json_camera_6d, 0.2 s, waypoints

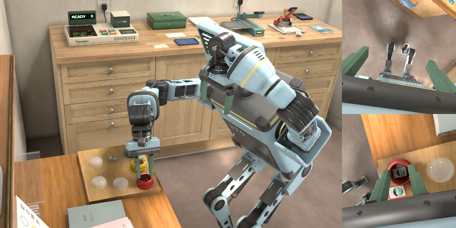R -91 207 1382, 6 98 17, -96 11 -27, 34. L 149 -36 1345, -5 87 50, -59 -43 68, 110. Camera 934, 5 -87 -49
{"right": {"position": [-0.091, 0.207, 1.382], "rotation": [0.288, 0.140, -0.947, -0.955, 0.109, -0.275], "gripper": 0.034}, "left": {"position": [0.149, -0.036, 1.345], "rotation": [-0.805, 0.258, -0.534, -0.591, -0.427, 0.685], "gripper": 0.110}}

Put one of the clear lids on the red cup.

{"right": {"position": [-0.104, 0.197, 1.374], "rotation": [0.148, 0.127, -0.981, -0.989, 0.024, -0.147], "gripper": 0.034}, "left": {"position": [0.149, -0.036, 1.345], "rotation": [-0.805, 0.258, -0.534, -0.591, -0.427, 0.685], "gripper": 0.110}}
